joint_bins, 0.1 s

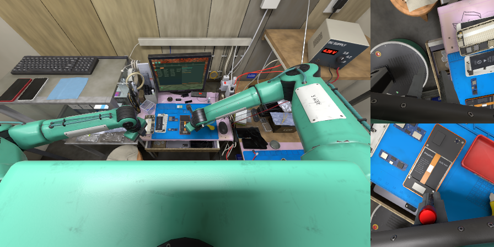R joints 80 21 -125 105 -131 48 -115, 488 -33 64, 22 19 -96, 65 -76 0, 6. L joints 51 57 -83 127 58 -82 -44, 394 239 135, 0 0 -100, 91 -42 0, 26. Torso joints 741. Base. Head 0 60. Camera 120 2 765, 50 0 -87, 0 -100 0

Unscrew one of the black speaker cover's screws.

129 128 129 129 129 129 128 0 128 128 128 128 128 128 128 60 128 128 128 128 128 128
